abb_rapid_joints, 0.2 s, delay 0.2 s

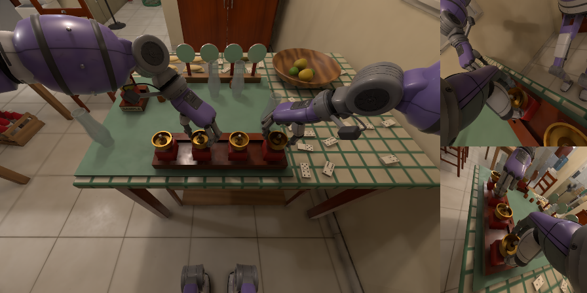R joints 134 66 -119 122 88 -36 -2, 451 -164 119, -1 0 -100, 56 83 0, 45, tips 14 15 124, 24 76 125, 6 74 125, -10 43 56. L joints 124 39 -107 98 127 -58 -70, 453 54 120, 0 0 -100, 40 92 0, 46, tips 16 -15 124, 23 -76 125, 6 -75 125, -10 -43 56. Torso joints 376. Base. Head 0 56. Camera 174 0 483, 57 0 -82, 0 -100 0
T_ROB_R: MoveAbsJ [134.2,66.0,-119.1,121.9,87.5,-36.4,-1.8], vmax, fine, tool0;
T_ROB_R: g_MoveTo 45.1;
T_ROB_R: Set_thumb [13.8,15.1,124.3];
T_ROB_R: Set_index [23.8,75.9,125.4];
T_ROB_R: Set_middle [5.6,74.5,125.4];
T_ROB_R: Set_ring [-9.9,42.8,55.7];
T_ROB_L: MoveAbsJ [124.1,38.7,-106.7,97.5,126.8,-57.8,-70.2], vmax, fine, tool0;
T_ROB_L: g_MoveTo 45.7;
T_ROB_L: Set_thumb [16.2,-15.0,124.3];
T_ROB_L: Set_index [23.5,-75.9,125.1];
T_ROB_L: Set_middle [6.3,-75.5,125.4];
T_ROB_L: Set_ring [-9.9,-43.0,55.6];
Set_torso [375.8];
Set_base [0.0,0.0,0.0];
Set_head [-0.1,55.6];

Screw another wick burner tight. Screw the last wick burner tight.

T_ROB_R: MoveAbsJ [117.4,65.8,-100.9,133.9,47.7,-60.4,62.8], vmax, fine, tool0;
T_ROB_R: g_MoveTo 30.1;
T_ROB_R: Set_thumb [19.6,50.1,114.3];
T_ROB_R: Set_index [21.9,57.7,121.4];
T_ROB_R: Set_middle [5.4,57.3,120.1];
T_ROB_R: Set_ring [-9.9,42.8,55.6];
T_ROB_L: MoveAbsJ [121.7,26.2,-103.7,82.2,130.0,-83.5,-102.9], vmax, fine, tool0;
T_ROB_L: g_MoveTo 30.9;
T_ROB_L: Set_thumb [17.3,-50.6,114.3];
T_ROB_L: Set_index [21.7,-58.5,121.2];
T_ROB_L: Set_middle [5.2,-58.0,119.2];
T_ROB_L: Set_ring [-9.9,-43.0,55.5];
Set_base [0.2,0.2,0.0];
Set_head [-0.1,55.5];
